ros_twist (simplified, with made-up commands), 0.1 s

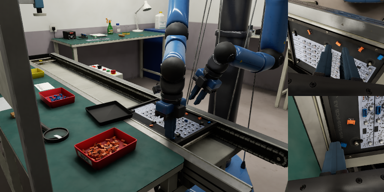R 569 73 807, 0 -1 -100, -98 18 0, 0. L 343 43 853, 3 -43 -90, 18 89 -42, 20. Base. Camera 1154 443 1215, -72 -59 -37, -64 77 0

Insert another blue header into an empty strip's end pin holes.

right_twist: {linear: {x: 0.000, y: 0.000, z: 0.000}, angular: {x: 0.00, y: 0.00, z: 0.00}}
right_gripper: {position: 0.000}
left_twist: {linear: {x: 0.000, y: 0.000, z: 0.000}, angular: {x: 0.00, y: 0.00, z: 0.00}}
left_gripper: {position: 0.020}
cmd_vel: {linear: {x: 0.000, y: 0.000}, angular: {z: 0.00}}
